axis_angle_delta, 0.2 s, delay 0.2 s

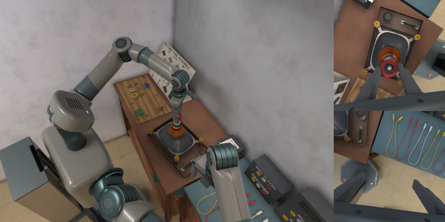R 348 -400 379, 0 0 -100, 0 -100 0, 128. L 558 1 273, 0 0 -100, -90 -44 0, 47. Base. Camera 54 -508 1144, 42 50 -76, 78 -63 2

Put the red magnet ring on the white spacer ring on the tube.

right position: 0.0 0.0 0.0
left position: -0.1 0.0 -2.0; gripper: 3.9
base: 0.0 0.0 0.0
